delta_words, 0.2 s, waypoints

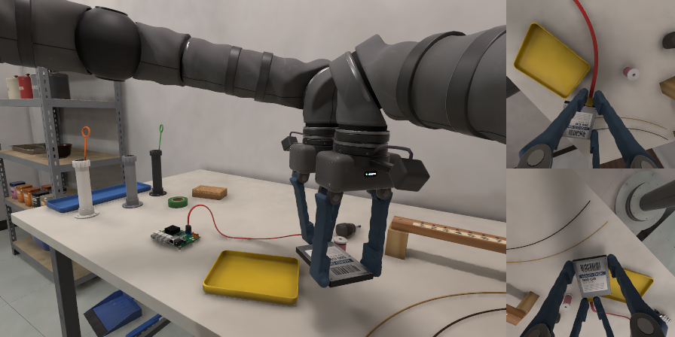R 135 209 343, -1 100 1, -95 0 -31, 68. L 118 213 449, 1 100 -3, 95 0 31, 12. Camera 300, 0 20 98, 100 -2 0

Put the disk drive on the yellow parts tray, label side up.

R left 1 up 1 away 3 tipaway 1 ccw 1 close 10 L right 4 down 2 near 12 tipnear 2 close 6
